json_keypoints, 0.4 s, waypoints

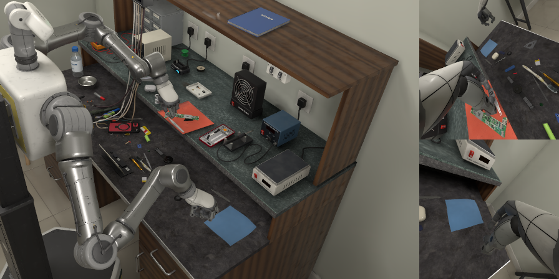R 388 -520 134, 0 0 -100, 69 -72 0, 8, tips 17 33 122, 19 68 124, 7 47 80, -11 44 71. L 580 -52 232, 18 12 -98, 3 99 13, 9, tips 17 -33 122, 18 -68 124, 7 -48 72, -11 -45 64. Base. Camera -344 -1241 1341, 55 55 -63, 75 -65 9
{"right": {"points": [388.1, -520.2, 253.6, 378.6, -510.0, 133.6, 398.0, -530.1, 133.6], "thumb": [16.8, 33.3, 122.4], "index": [18.6, 68.0, 123.9], "middle": [7.2, 47.0, 80.1], "ring": [-10.7, 43.8, 71.4]}, "left": {"points": [557.5, -66.2, 349.4, 580.1, -37.3, 234.2, 579.0, -66.3, 230.4], "thumb": [16.7, -32.8, 122.3], "index": [18.5, -68.4, 124.1], "middle": [7.1, -48.0, 72.0], "ring": [-10.8, -45.3, 63.8]}, "base": [0.0, 0.0, 0.000]}

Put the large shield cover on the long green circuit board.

{"right": {"points": [388.2, -519.7, 253.8, 378.5, -509.5, 133.8, 398.1, -529.7, 133.8], "thumb": [16.5, 32.7, 122.4], "index": [18.6, 67.8, 123.9], "middle": [7.1, 47.0, 80.3], "ring": [-10.7, 43.8, 71.5]}, "left": {"points": [607.3, -18.5, 341.4, 607.8, -8.9, 221.3, 618.0, -26.1, 221.7], "thumb": [16.7, -36.6, 121.3], "index": [19.0, -64.5, 122.7], "middle": [7.1, -47.6, 72.3], "ring": [-10.7, -44.6, 64.3]}}
